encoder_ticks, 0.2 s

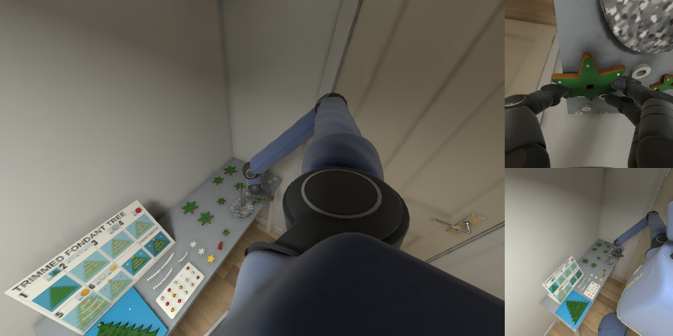R joints 74 78 -122 116 -60 -53 123, 444 -677 24, 14 -51 -84, 99 13 9, 64, tips 0 -45 170, 15 45 173, -15 40 169. Torso joints 896. Base. Head -55 43. Camera 102 -79 897, 42 -60 -68, -82 -57 0
2895,2930,657,3368,1365,1444,3452,64,0,-45,170,15,45,173,-15,40,169,896,0,0,2048,1419,2532

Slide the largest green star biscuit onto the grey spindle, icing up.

2897,2932,659,3371,1359,1444,3454,49,0,-38,171,15,38,173,-15,38,173,896,0,0,2048,1419,2532
